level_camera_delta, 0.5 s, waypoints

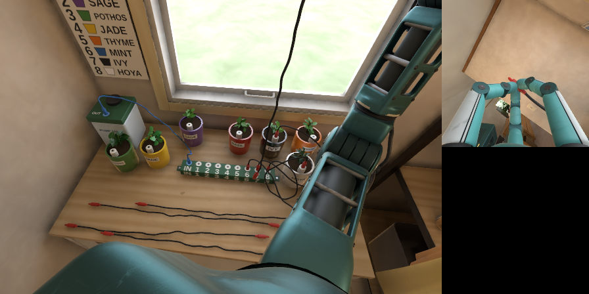R 97 -56 337, -95 -29 7, -29 96 2, 2, tips 0 -5 145, 9 5 150, -11 6 150. Base. Head 41 52. Camera 764, 0 78 62, 100 0 0

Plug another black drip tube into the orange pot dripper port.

R500620480498501483520t500501500i466480467m534480469 B500500500 E498500
